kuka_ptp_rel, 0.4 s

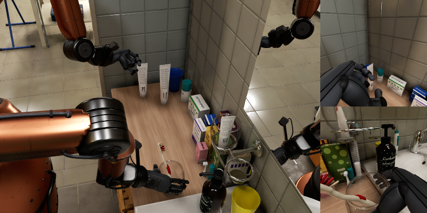R joints -1 91 3 95 15 -70 41, 542 -16 82, 60 51 -62, 65 -76 0, 81, tips 13 -24 95, 18 88 105, 3 82 105, -10 80 102. L joints 16 38 -1 134 14 -59 40, 498 269 301, 68 -31 -66, -42 -91 0, 12, tips 14 -22 90, 15 -57 92, 5 -36 63, -8 -34 55. Torso joints 368. Camera 355 -568 860, 19 74 -65, 97 -24 1

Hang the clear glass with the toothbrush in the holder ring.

R: PTP_REL {A1 0.00, A2 0.03, A3 0.00, A4 -0.12, A5 0.02, A6 0.12, A7 -0.04}
R: GRIP(73.6)
R: SET_thumb({thumb_x 1.2, thumb_y 31.7, thumb_z 8.6})
R: SET_index({index_x -0.5, index_y -23.6, index_z 4.0})
R: SET_middle({middle_x -0.1, middle_y -8.5, middle_z 0.5})
R: SET_ring({ring_x 0.0, ring_y -2.2, ring_z 0.1})
L: PTP_REL {A1 -0.01, A2 0.05, A3 0.00, A4 -0.12, A5 0.04, A6 0.09, A7 -0.03}
L: GRIP(12.1)
